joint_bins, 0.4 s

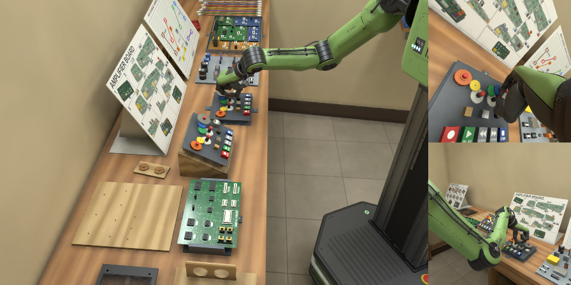R joints 10 36 96 -89 42, 468 -472 44, -20 -17 -97, 67 -75 -1, 0, tips 17 35 106, 19 55 108, 6 45 65, -10 42 58. Torso joints 714. Base. Camera 984 701 894, -27 -72 -64, -93 37 -2

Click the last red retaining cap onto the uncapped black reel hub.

127 127 127 131 127 1 128 128 128 128 128 128 128 128 128 128 128 128 128 128 128 128
